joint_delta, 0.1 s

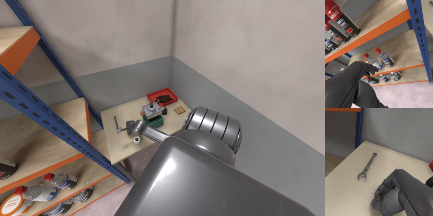R joints -2 15 -4 97 0 -52 52, 458 -280 17, 23 26 -94, 82 -57 5, 4, tips 15 31 124, 16 55 125, 6 45 65, -10 42 57, -21 41 52. L joints -11 6 -3 136 5 -87 3, 329 199 142, 0 0 -100, -100 8 0, 96, tips 15 12 123, 21 -106 124, 4 -106 125, -13 -107 122, -28 -104 102. Torso joints 386. Base. Head -58 47. Camera 31 -68 717, 36 -57 -74, -85 -53 0

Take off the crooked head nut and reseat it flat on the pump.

R499501500502501499500496t501508498i501494498m500500501r500500500l501500500 B500500500 E500500
